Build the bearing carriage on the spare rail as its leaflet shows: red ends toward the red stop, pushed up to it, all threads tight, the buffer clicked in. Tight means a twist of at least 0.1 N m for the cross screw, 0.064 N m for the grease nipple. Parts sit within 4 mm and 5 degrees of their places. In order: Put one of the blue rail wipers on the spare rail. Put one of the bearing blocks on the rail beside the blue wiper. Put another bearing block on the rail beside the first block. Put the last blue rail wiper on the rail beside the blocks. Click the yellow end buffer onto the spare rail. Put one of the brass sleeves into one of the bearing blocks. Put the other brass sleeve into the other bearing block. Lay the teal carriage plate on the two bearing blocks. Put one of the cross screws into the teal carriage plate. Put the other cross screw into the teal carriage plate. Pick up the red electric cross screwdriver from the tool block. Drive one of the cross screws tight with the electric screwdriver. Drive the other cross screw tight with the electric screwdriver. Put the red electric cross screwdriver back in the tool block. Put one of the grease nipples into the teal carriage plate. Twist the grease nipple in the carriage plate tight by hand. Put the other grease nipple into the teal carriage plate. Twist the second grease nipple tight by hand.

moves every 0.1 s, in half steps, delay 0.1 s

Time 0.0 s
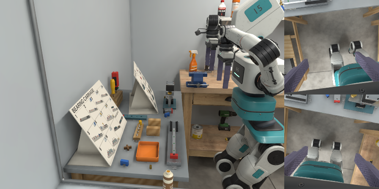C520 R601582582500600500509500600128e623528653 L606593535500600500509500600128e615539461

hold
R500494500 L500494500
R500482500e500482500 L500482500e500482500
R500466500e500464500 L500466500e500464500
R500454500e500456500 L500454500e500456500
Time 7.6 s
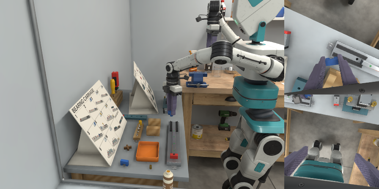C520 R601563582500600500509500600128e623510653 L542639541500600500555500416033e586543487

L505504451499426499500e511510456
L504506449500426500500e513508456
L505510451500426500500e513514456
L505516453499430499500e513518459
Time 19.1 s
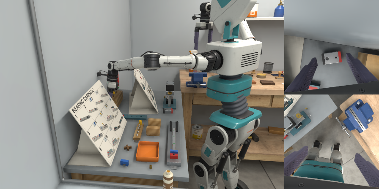C520 R606563650500600500580500560128e673510680 L444644582480598496482500598080e513562537

L503512500
L503524500
L501532499
L500534500
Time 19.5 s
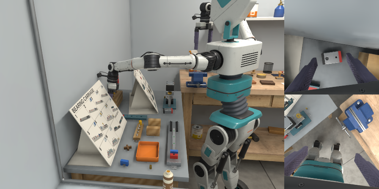C520 R606563650500600500580500560128e673510680 L444647582480598496481500598080e513563538

L501530501
L501524501
L500514500
hold
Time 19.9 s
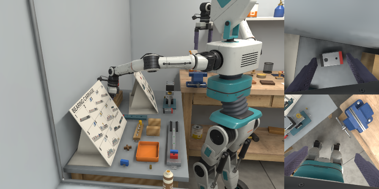C520 R606563650500600500580500560128e673510680 L444653582480598496481500598080e513564539

hold
L500498500500500500460
L500498500500500500460
L500500500500500500460
L500500500500500500460
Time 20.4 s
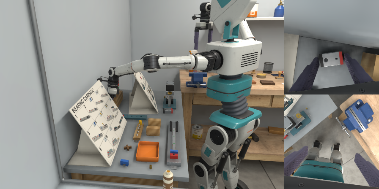C520 R606563650500600500580500560128e673510680 L444653582480598496481500598060e513564539

L500500500500500500490
L500500500500500500490
L500500500500500500490
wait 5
L500480500
L501458499500498500500
L503442492501488499500
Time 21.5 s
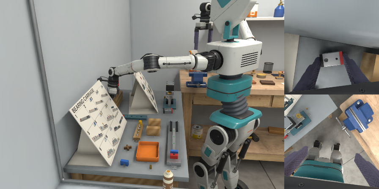C520 R606563650500600500580500560128e673510680 L444651582480598496481500598059e513563537

L507436485503476497500
L510438479506470497500
L515444478506466497500
L520450475504466496500
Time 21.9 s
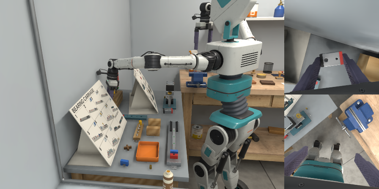C520 R606563650500600500580500560128e673510680 L446637578482598496463497593059e515561532

L525452474504466496500
L529456475504466496500
L533458474503466494500
L537462472503466494500
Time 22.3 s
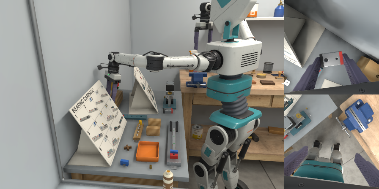C520 R606563649500600500580500560128e673510680 L452627573486599495440496580059e518561525

L543464472504466496500
L544464471503466497500
L543466472501466496500
L534474478501474496500
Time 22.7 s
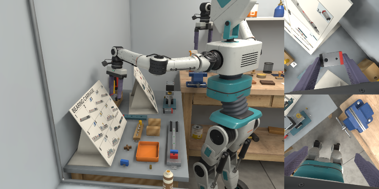C520 R606563649500600500580500560128e673510680 L461619566490599494421496561059e521564518

L524482485500482497500
L513490493
hold
hold
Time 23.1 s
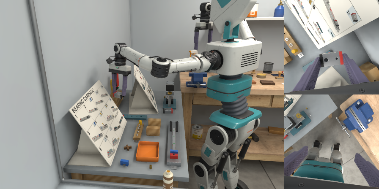C520 R606563649500600500580500560128e673510680 L466616564492600494414497552059e523565516

B499500499
L500498500 B490500489
B476501474
B466501463
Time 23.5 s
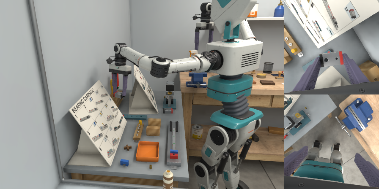C520 R611563648500600500582500557128e680510675 L467616567493600494416497555059e523565517

L504494499 B466501464
B478500477
L497502503 B494500496
L496504501 B502500515
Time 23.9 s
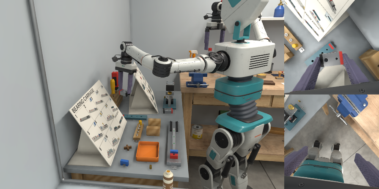C520 R622563640499600500586500551128e692510664 L473615570492599495421496561059e524565517

B502500530
L500498494501498499500 B501500543
B500500554
R499500499 L500500497 B500500563
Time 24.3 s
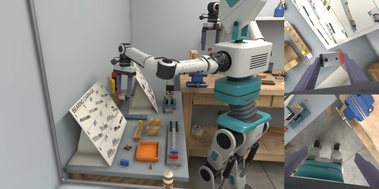C520 R613563637500600500579500561128e680510669 L474616548493600494413497550059e532565502

B500500569
B500500570
B499500568
R500500500 B499500564
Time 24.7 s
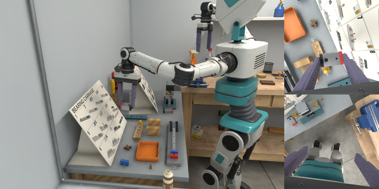C520 R600563627500600500564500577128e658510673 L483616511495600493405497530059e549565478

B500500556
B500500545
B500500531
L500498503 B500500516
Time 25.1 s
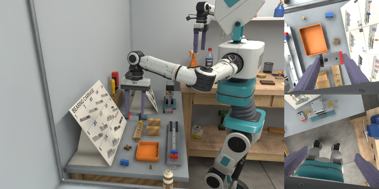C520 R592563619500600500553500585128e644510672 L493616487496600492401497516059e564565464

R503500503 L499498504
hold
hold
R500500500
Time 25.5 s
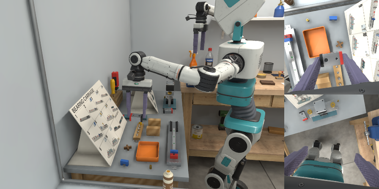C520 R592563619500600500552500585128e643510673 L494616487496600492401497515059e564565464

hold
hold
hold
L517506514501486499500
L535518530503468497500
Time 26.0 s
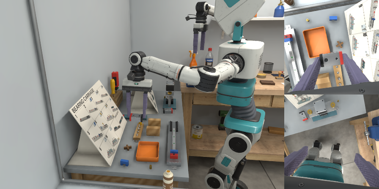C520 R592563619500600500552500585128e643510673 L494616487496600492401497514059e565565463

L554528545501450496500
L570534558503436494500
L577538565502430493500
L578540566502428493500
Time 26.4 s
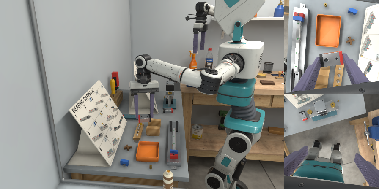C520 R592563619500600500552500585128e643510673 L507623498502600493404500473059e568568461

L578540566499426493500
L578538566497426491500
L578538566497428491500
L578540566496428490500
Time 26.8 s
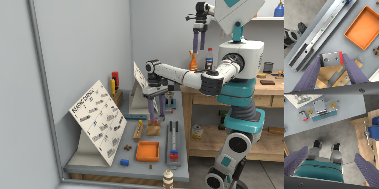C520 R592563619500600500552500585128e643510673 L524632512511599494433503426059e568568461

L578540566493428490500
L572538564492432491500
L554536548494450494500
L533532529497470497500
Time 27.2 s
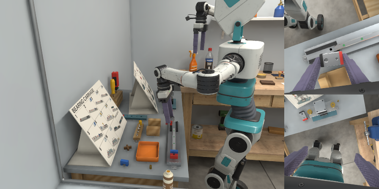C520 R592563619500600500552500585128e643510673 L540641526519598496478500402059e564567464

L514518512500486497500
hold
L500500500
hold
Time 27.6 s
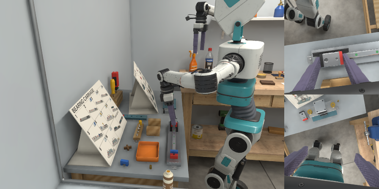C520 R592563619500600500552500585128e643510673 L543644528521598498488500401059e564567464

hold
L500504500
L500510500
L500512500497500500500
L499512501
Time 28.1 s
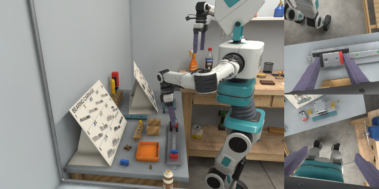C520 R592563619500600500552500585128e643510673 L543646528521598497487500401059e563567464

hold
hold
hold
L500508500500498503512
hold
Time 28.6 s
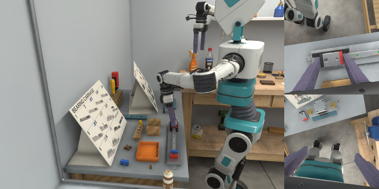C520 R592563619500600500552500585128e643510673 L543646528521598497487500401059e563567465

hold
L499506501499500501500
hold
hold
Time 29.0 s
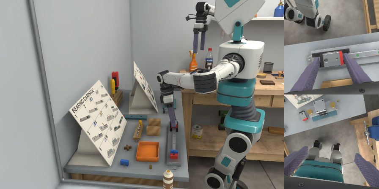C520 R592563619500600500552500585128e643510673 L543647529521598497487500401071e563567465

L501500499
hold
hold
hold
